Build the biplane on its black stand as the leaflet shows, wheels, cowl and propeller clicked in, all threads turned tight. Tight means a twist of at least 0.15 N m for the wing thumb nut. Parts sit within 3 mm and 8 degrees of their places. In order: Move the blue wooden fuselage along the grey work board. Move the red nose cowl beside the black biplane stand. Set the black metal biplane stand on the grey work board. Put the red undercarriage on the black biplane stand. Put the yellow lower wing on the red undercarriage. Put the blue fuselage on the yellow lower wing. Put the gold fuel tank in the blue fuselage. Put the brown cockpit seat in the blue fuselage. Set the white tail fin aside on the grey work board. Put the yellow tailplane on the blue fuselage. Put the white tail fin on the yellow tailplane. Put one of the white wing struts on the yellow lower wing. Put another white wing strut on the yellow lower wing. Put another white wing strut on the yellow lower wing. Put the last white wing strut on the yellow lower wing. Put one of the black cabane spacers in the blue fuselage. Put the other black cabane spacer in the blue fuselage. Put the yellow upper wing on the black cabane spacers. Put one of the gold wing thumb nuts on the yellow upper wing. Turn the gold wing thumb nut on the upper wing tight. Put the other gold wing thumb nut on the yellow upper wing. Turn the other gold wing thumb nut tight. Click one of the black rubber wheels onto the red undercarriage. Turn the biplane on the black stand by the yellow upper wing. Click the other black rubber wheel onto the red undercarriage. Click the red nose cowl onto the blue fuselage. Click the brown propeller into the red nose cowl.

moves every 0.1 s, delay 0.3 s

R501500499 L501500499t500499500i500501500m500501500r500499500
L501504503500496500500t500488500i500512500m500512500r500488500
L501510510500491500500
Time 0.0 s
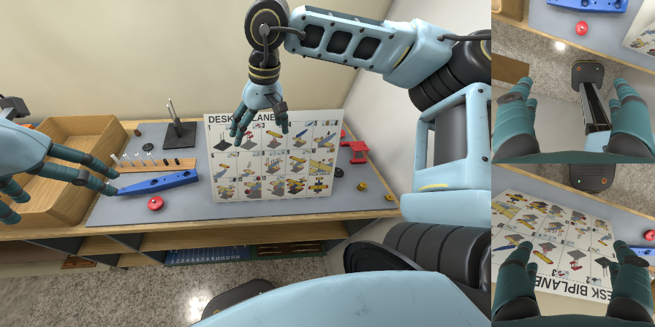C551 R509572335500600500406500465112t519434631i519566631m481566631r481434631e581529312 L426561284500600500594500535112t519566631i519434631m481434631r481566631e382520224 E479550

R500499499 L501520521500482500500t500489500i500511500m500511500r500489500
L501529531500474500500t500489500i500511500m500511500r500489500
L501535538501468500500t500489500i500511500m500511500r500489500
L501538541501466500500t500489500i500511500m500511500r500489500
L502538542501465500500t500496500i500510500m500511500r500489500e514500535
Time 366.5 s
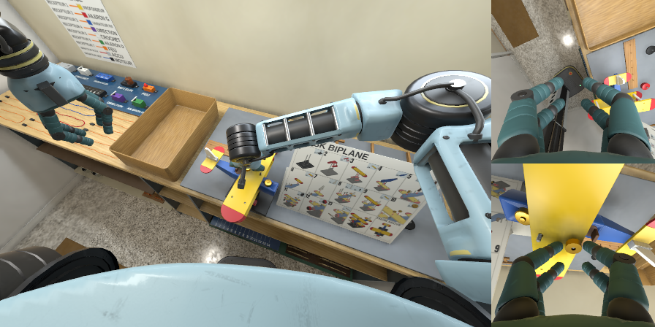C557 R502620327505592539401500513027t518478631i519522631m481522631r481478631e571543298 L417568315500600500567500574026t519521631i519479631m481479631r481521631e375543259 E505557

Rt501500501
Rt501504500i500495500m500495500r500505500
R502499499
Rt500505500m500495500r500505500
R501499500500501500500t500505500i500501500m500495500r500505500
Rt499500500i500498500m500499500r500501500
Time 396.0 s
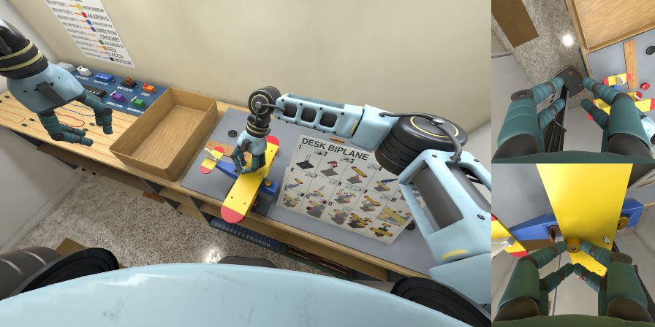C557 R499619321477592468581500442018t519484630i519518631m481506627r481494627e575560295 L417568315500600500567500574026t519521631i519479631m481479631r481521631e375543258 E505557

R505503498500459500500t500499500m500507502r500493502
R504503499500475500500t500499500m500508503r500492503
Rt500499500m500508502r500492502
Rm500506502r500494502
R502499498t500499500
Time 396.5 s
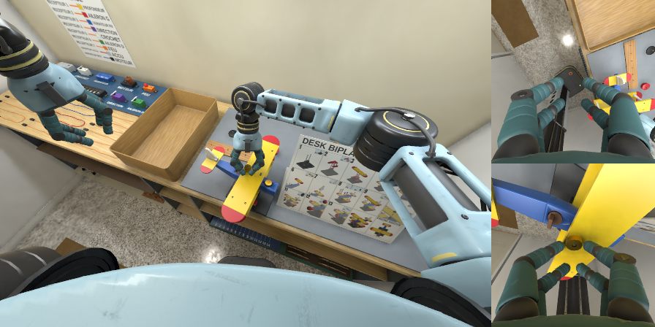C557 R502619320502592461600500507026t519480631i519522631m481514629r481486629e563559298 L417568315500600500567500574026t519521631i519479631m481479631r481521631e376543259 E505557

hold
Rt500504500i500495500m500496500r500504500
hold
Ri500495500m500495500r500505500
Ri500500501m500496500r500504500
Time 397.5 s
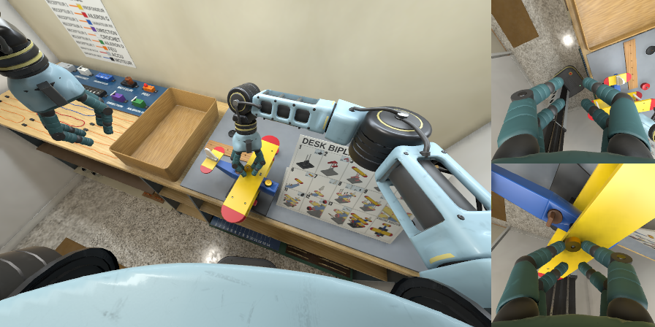C557 R502619320505592461599500512020t519482631i519519631m481514630r481486630e562559298 L417568315500600500567500574026t519521631i519479631m481479631r481521631e375543259 E505557

R501499498501503500500i500460472m500473480r500527480
R500499498501507500500
R500499499500515500500
R499499499500523501500
R499499500500528501500
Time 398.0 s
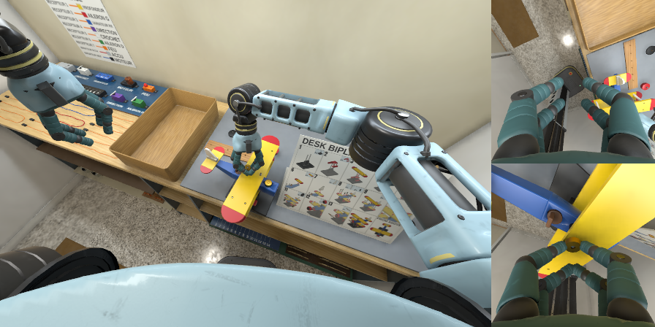C557 R502620320504592462600500508016t519484629i519516631m481505626r481495626e563559298 L417568315500600500567500574026t519521631i519479631m481479631r481521631e375543259 E505557

R498499500500529501500t500523488i500464476m500476483r500524483
R498499499500525500500t500526486i500461473m500473480r500527480
R499498499500519500500
R499498499500512500500
hold
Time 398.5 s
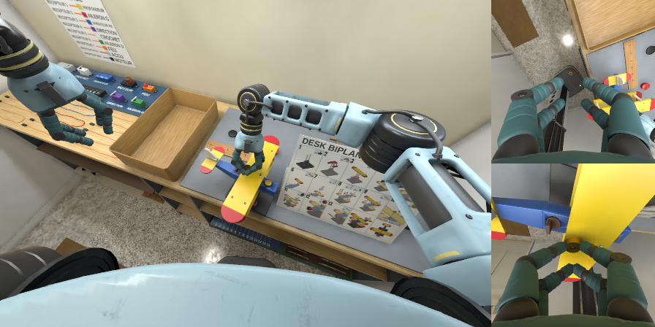C557 R501620320490592462597500475015t518484629i519516630m481505626r481495626e568560297 L417568315500600500567500574026t519521631i519479631m481479631r481521631e375543259 E505557

hold
hold
R500499498500504500500
R500499499500509500500
R499498499500515500500
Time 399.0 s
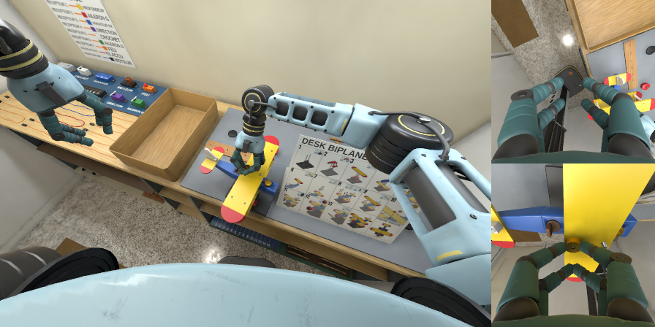C557 R500620320485592464592500462015t517484629i519516630m481505626r481495626e571560296 L417568315500600500567500574026t519521631i519479631m481479631r481521631e375543258 E505557

R499498499501519501500
R499498499501518501500
R499498499500514501500
R500499499500509500500
R500499499
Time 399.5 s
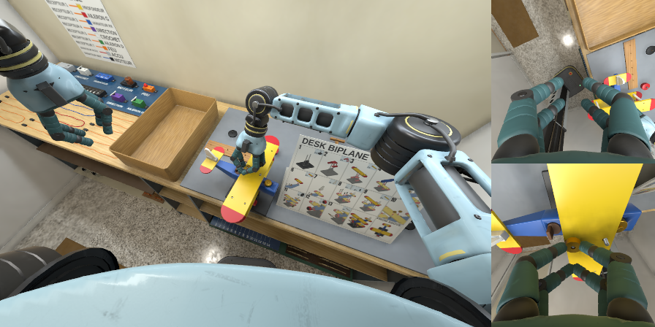C557 R500620321478592468583500444015t517484629i519516630m481505626r481495626e575560296 L417568315500600500567500574026t519521631i519479631m481479631r481521631e375543258 E505557

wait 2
Rt501520491i499468482m500479486r500522486
Rt500507497i500488495m500492496r500508496
Rt500499500i500501500m500501500r500499500
Rt500497500i500503500m500503500r500497500
Rt500497500i500503500m500503500r500497500
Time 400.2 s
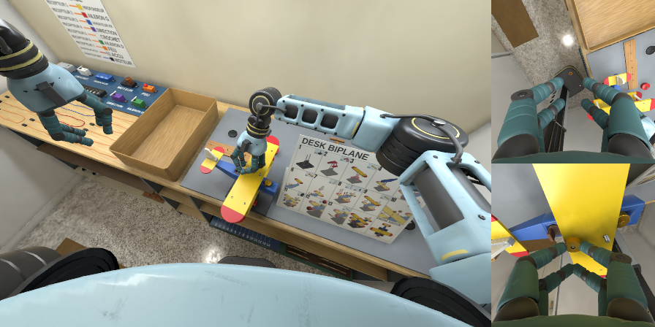C557 R499620321476592470578500438016t517484630i519516630m481505626r481495627e576561295 L417568315500600500567500574026t519521631i519479631m481479631r481521631e375543258 E505557

hold
Rt500501500
hold
Rt500501500
Rt501499500m500506501r500494501
Ri500501500m500507502r500493502
Rm500507502r500493502
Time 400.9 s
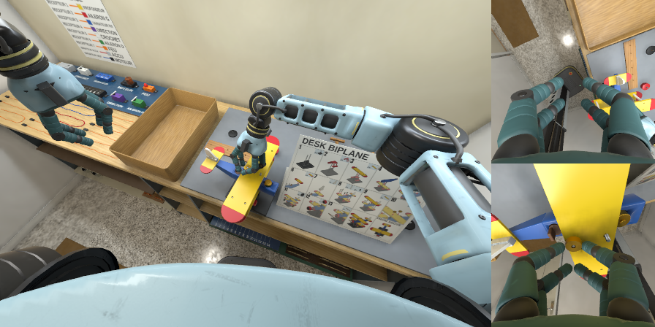C557 R499619321476592470578500438022t517482630i519520630m481509627r481491627e577561295 L417568315500600500567500574026t519521631i519479631m481479631r481521631e375543259 E505557

Rt501498501i500502500m500507502r500493502
Rt500498501m500506502r500494502
R501497499t500494501i500505501m500509502r500491502
R501486499t500495501
R505473497501499500500
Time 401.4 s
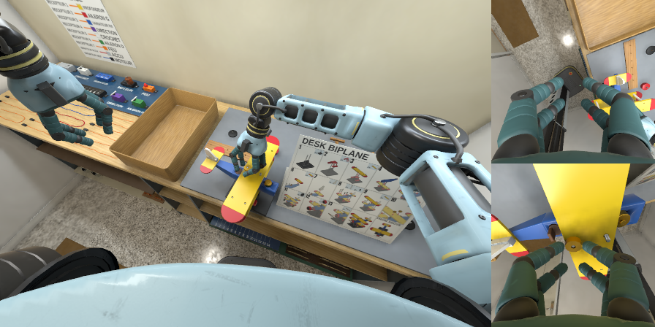C557 R499619321476592470578500438026t518479630i519521630m481518629r481482629e577561295 L417568315500600500567500574026t519521631i519479631m481479631r481521631e375543259 E505557

R524467489502494500500
R545469480503488500500m500502500r500498500
R563477474505483499500
R572486470505480499500
R575491469504479499500
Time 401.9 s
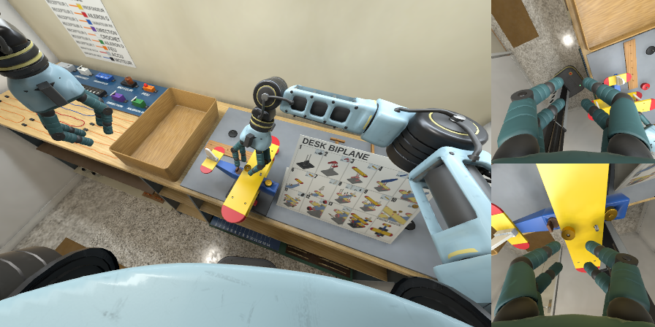C557 R506610318477593471582502442035t518475631i519525631m481525631r481475631e584556293 L417569315500600500567500574026t519521631i519479631m481479631r481521631e376543258 E505557

R574493468504478498500e552491461
R574494468503478498500e550491455
R574494468503478498500e546492450
R574494468502479498500e541493446
R574494468502479497500
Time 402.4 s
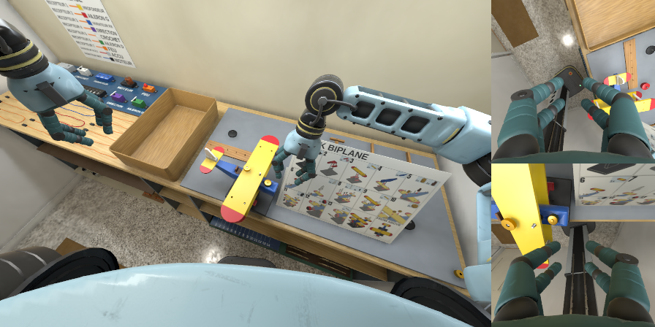C557 R534605307486595473594504467035t518475631i519526631m481526631r481474631e604553282 L417568315500600500567500574026t519521631i519479631m481479631r481521631e375543259 E505557

R574494468501479497500
R574495469501478497500
R574497468500478497500
R574501468500478497500
R573509469500479497500
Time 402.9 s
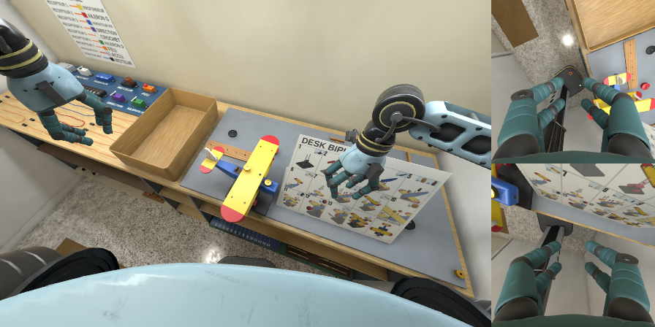C557 R569602292498597475600503501035t518475631i519526631m481526631r481474631e624549251 L417568315500600500567500574026t519521631i519479631m481479631r481521631e375543259 E505557

R571518470500479497500
R570526470499480497500
R568530470499480497500
R568532471498480496500e492496457
R567533471498480496500e491497463
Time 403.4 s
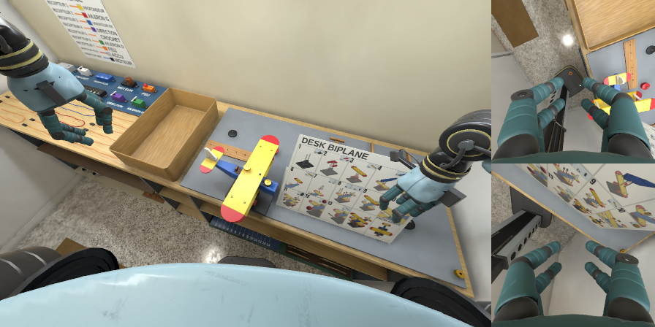C557 R601607279508597477595500532035t518475631i519526631m481526631r481474631e627548222 L417568315500600500567500574026t519521631i519479631m481479631r481521631e375543259 E505557

R567534471498480496500
R567534470498480497500
R568534470498480497500
R568533470497481496500e495496487
R568533470497481496500
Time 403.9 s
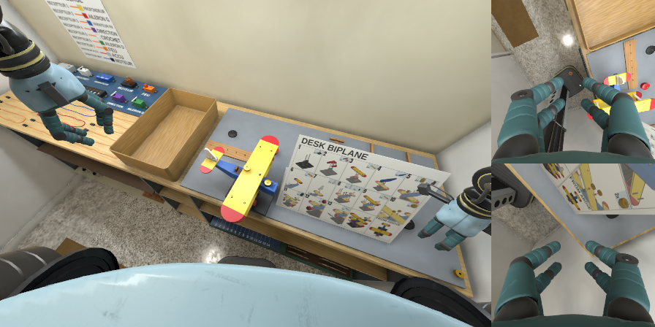C557 R630622267518596479581498559035t518475631i519526631m481526631r481474631e623547206 L417569315500600500567500574026t519521631i519479631m481479631r481521631e375543259 E505557

R567534470497481496500
R567534470496480496500
R566534471496481496500e505504512
R559533474496483496500e506508515
R548532478497486497500
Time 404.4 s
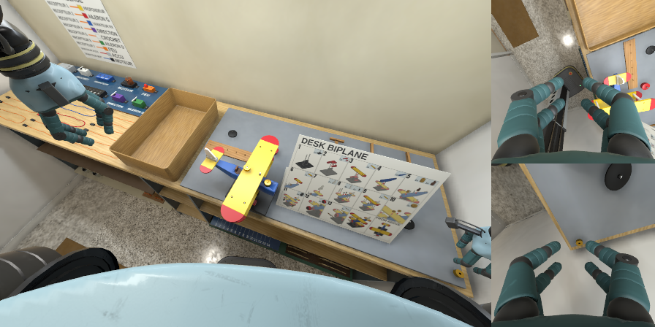C557 R660637255528594481561498579035t518475631i519526631m481526631r481474631e622545205 L417569316500600500567500574026t519521631i519479631m481479631r481521631e375543259 E505557

R531528486498491497500
R516523492
R505515496
R501507498500499499500
hold
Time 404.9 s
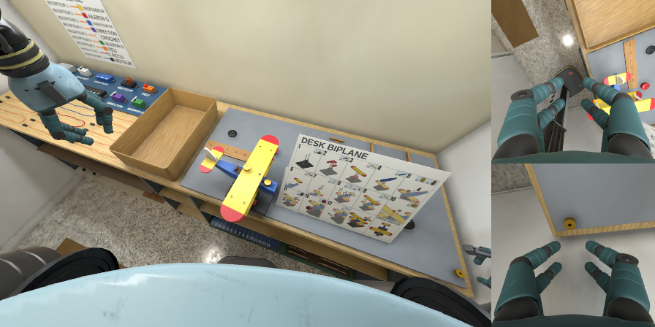C557 R678651247534592482546500589035t518475631i519526631m481526631r481474631e624548212 L417568316500600500567500574026t519521631i519479631m481479631r481521631e374543260 E505557

hold
hold
hold
R499499499
R498499499
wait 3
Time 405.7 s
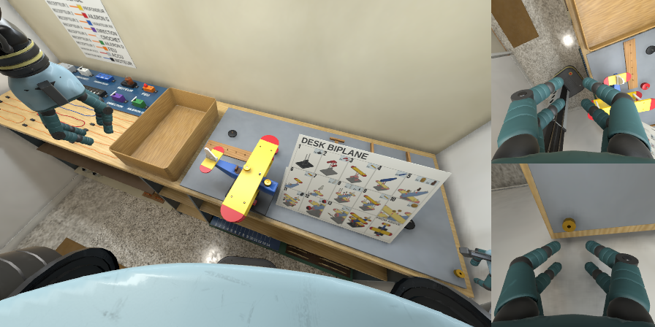C557 R679652247535592482545500589035t518475631i519526631m481526631r481474631e625549214 L417568316500600500567500574026t519521631i519479631m481479631r481521631e375543260 E505557

R497507498
R495514497
R495522496
R496525497
R497523498
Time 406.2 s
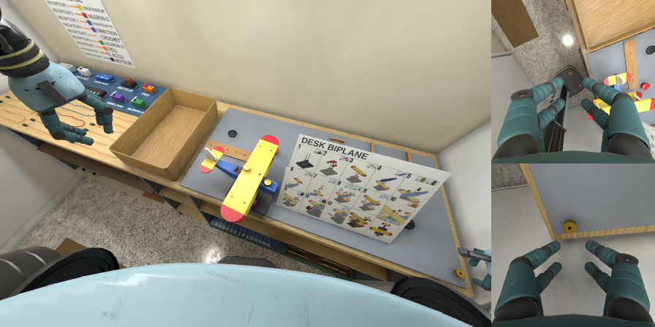C557 R678655247535592482545500589035t518475631i519526631m481526631r481474631e625549215 L417568316500600500567500574026t519521631i519479631m481479631r481521631e375543260 E505557

R498517499
R499509499
hold
hold
hold
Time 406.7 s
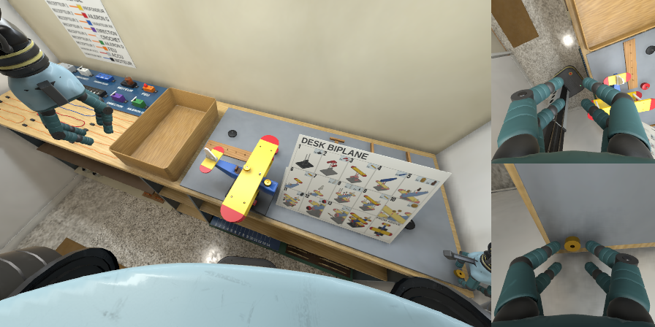C557 R677664246535592482545500589035t518475631i519525631m481526631r481474631e626552221 L417568315500600500567500574026t519521631i519479631m481479631r481521631e375543259 E505557

Rt501499500
Rt500506500i500494500m500495500r500505500
R500500499t500511500i500488500m500489500r500511500
Rm500489501r500511501
Rt500505499i500493498m500494499r500506499
Rt500510496i500483494m500486495r500514495
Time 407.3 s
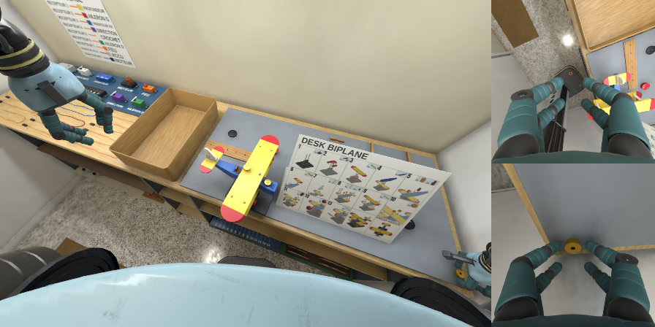C557 R677664246535592482545500589027t518479631i519522631m481522631r481478631e626552222 L417568316500600500567500574026t519521631i519479631m481479631r481521631e375543260 E505557

Rt500515493i500474488m500479490r500521490
R500500498t500516493i500474488m500480490r500520490
Rt500517493i500472487m500486493r500514493
hold
Rt500511496i500480492m500495498r500506498
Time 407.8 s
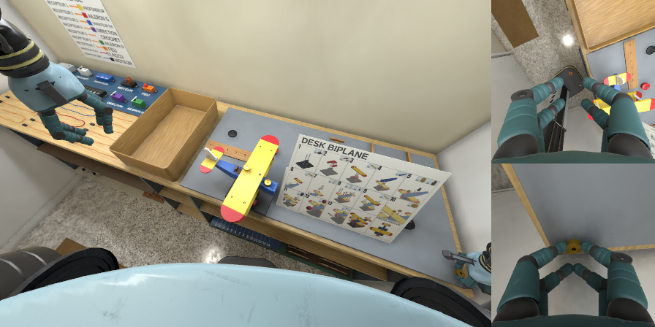C557 R677664246535592483545500589016t518485630i519518631m481506626r481494627e626552222 L417568315500600500567500574026t519521631i519479631m481479631r481521631e375543259 E505557

Rt500506499i500486496m500501501r500500501
hold
Rt500507498
Rt500510496i500485494m500497498r500503498
Ri500483494m500496498r500504498
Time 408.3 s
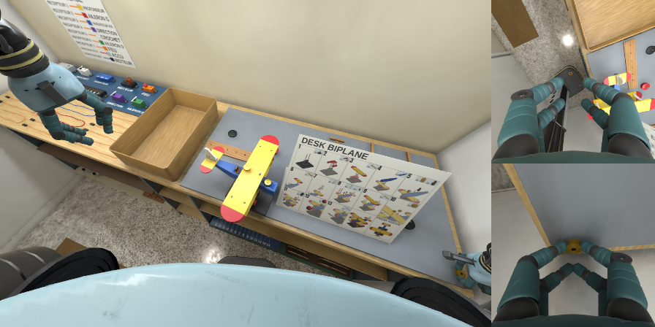C557 R677664246535592483545500589017t518484631i519517631m481507628r481493628e626552221 L417568315500600500567500574026t519521631i519479631m481479631r481521631e375543259 E505557

Rt500511496i500482493m500495497r500505497
Rt500512496i500480492m500494497r500506497
Rt500513495i500478491m500492496r500508496
Rt500514495i500477490m500491496r500509496
hold
Rt500513495i500478490m500492496r500508496
hold
R500498499t500511496i500480492m500494497r500506497
R499487499
R495474502500500501500t500509496i500483493m500497498r500503498
R479463509500499503500t500506498i500489496m500502501r500498501
